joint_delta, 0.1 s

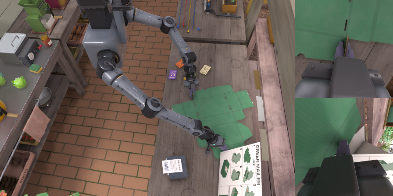R joints 67 36 -100 33 -17 -6 17, 760 -514 28, 71 -19 -68, 66 -17 73, 0. L joints 72 4 -100 63 -43 -1 71, 554 -119 24, 13 -49 -86, -96 -27 1, 8. Torso joints 488. Base. Camera 438 -1006 1408, -13 52 -85, 99 10 -9

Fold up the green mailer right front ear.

R501504500507499497500500 L485492492482514493492492 T499 B500500500
